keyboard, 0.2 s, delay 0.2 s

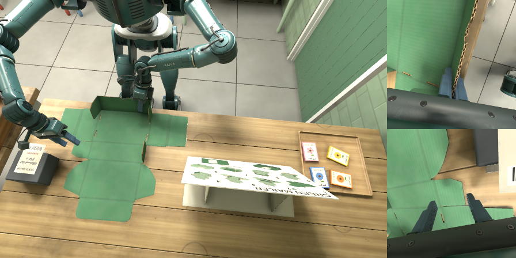R -478 775 280, 33 93 -17, -94 34 5, 60. L -222 802 455, -23 91 -35, 6 38 92, 3. Base. Camera 829, 2 91 40, 100 -2 0

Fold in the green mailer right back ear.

R> d2 f8 l3 L> d1 r1 j2 x2
